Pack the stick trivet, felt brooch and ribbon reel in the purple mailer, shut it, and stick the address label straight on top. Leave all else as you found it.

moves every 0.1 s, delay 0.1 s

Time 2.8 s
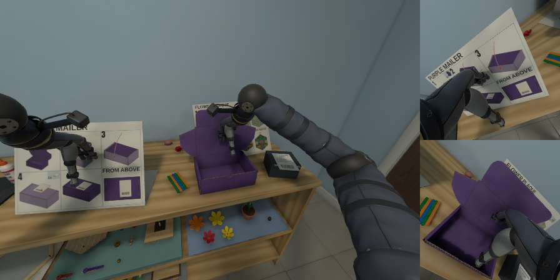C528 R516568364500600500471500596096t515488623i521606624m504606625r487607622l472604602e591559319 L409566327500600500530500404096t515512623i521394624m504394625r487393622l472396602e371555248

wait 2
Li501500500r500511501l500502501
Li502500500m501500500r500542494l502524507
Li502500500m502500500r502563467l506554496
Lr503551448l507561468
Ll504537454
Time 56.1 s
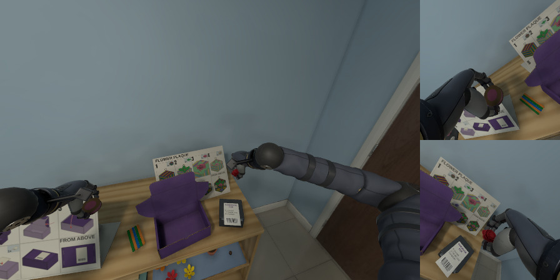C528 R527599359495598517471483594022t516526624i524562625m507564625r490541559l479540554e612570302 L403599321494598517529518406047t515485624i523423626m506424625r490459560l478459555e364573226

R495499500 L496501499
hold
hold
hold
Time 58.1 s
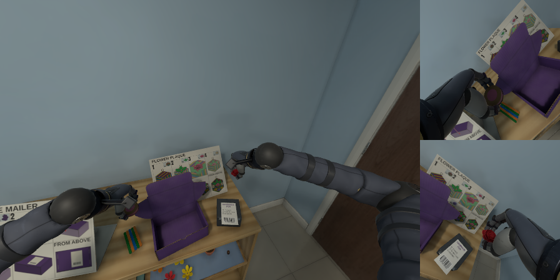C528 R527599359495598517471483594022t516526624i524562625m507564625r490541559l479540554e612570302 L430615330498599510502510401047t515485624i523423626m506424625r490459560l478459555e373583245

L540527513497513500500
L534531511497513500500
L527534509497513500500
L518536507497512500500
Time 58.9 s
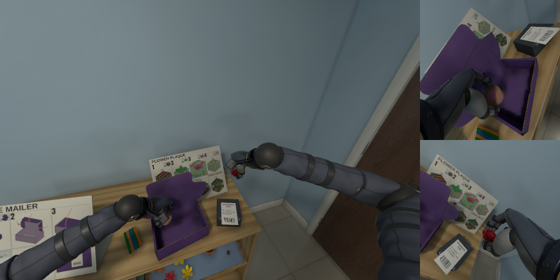C528 R527599359495598517471483594022t515526624i524562625m506564625r490541559l479540554e612570302 L453642338500600501468501405047t515485624i523423626m506424625r490459560l478459555e386595258

L499510500
L500504500500501500500
hold
L500500499
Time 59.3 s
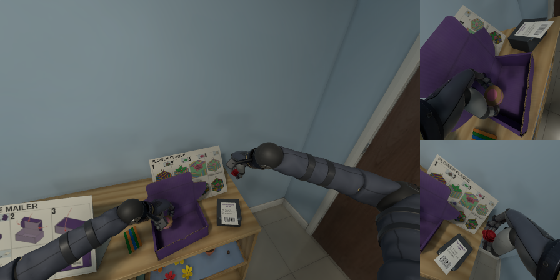C528 R527599359495598517471483594022t515526624i524562625m506564625r490541559l479540554e612570302 L453647338500600500463500407047t515485624i523423626m506424625r490459560l478459555e387596258

hold
L500500500
L500504500
L501510500
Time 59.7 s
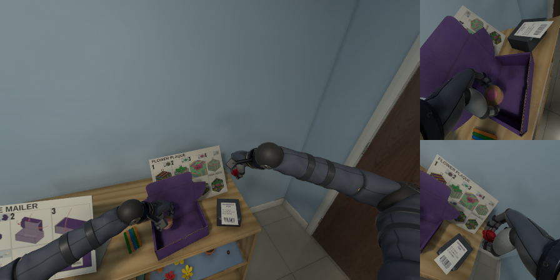C528 R527599359495598517471483594022t515526624i524562625m506564625r490541559l479540554e612570302 L453647338500600500463500407047t515485624i523423626m506424625r490459560l478459555e387596258

L501520500
L500529500500501500500
L500535499
L500536500
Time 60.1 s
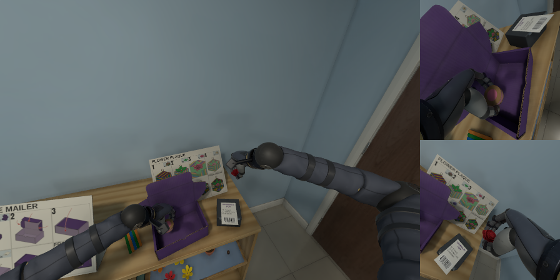C528 R527599359495598517471483594022t515526624i524562625m506564625r490541559l479540554e612570302 L453656338500600500462500407047t515485624i523423626m506424625r490459560l478459555e388599257

L500534500
L500530499
L500524500
L500518500
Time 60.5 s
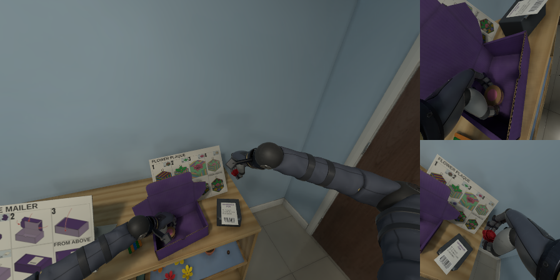C528 R527599359495598517471483594022t515526624i524562625m506564625r490541559l479540554e612570302 L453670337500600500462500407047t515485624i523423626m506424625r490459560l478459555e392606256

L500511500
L500506499t501496500i500503499m500502500
Lt500499500i500501500m500501500
Lt500501500i500499500m500499500
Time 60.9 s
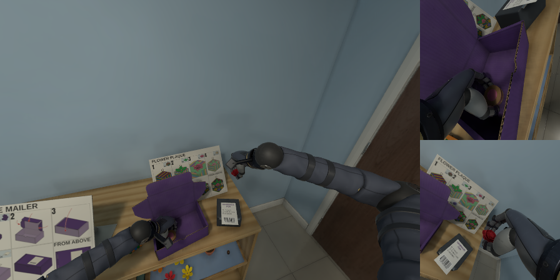C528 R527599359495598517471483594022t515526624i524562625m506564625r490541559l479540554e612570302 L453676337500600500462500407047t515485624i523423626m506424625r490459560l478459555e394608255

Lt500502500i500497500m500497500
Lt500503500i500496500m500496500
L499500500t500504500i500495500m500495500
Lt500505500i500493500m500493500r500500502l500500502
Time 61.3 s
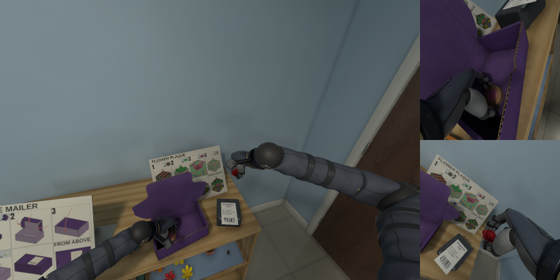C528 R527599359495598517471483594022t515526624i524562625m506564625r490541559l479540554e612570302 L453676337500600500462500407052t515487624i524420626m506421625r490459560l478459555e394608255

Lt500504500m500494500
hold
Lr500500502l500500502
hold
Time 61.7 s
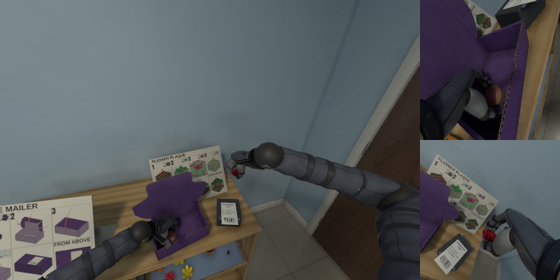C528 R527599359495598517471483594022t515526624i524562625m506564625r490541559l479540554e612570302 L453676337500600500462500407064t515493624i524414626m506414625r490459563l478459557e394608255

Lr500500502
Lr500500502
Ll501501501
Lr500501501
L500499500r500501501
L500496500l500501501
L500492500
L500485500e495492502
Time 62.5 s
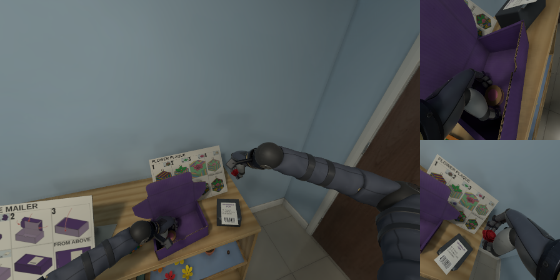C528 R527599359495598517471483594022t515526624i524562625m506564625r490541559l479540554e612570302 L453675337500600500462500407064t515493624i524413626m506414625r490460566l479461559e394608255

L500477500e493489503
L500469500e491486503
L500461500e490484504
L500455500e489481505
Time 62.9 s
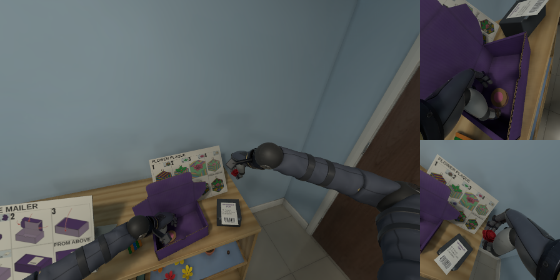C528 R527599359495598517471483594022t515526624i524562625m506564625r490541559l479540554e612570302 L453666338500600500462500407064t515493624i524413626m506414625r490460566l478461560e391604256

L500451500500501500500t500503500i500497500m500497500
L500448500500502500500
L500448500499503500500
L500447500499504500500
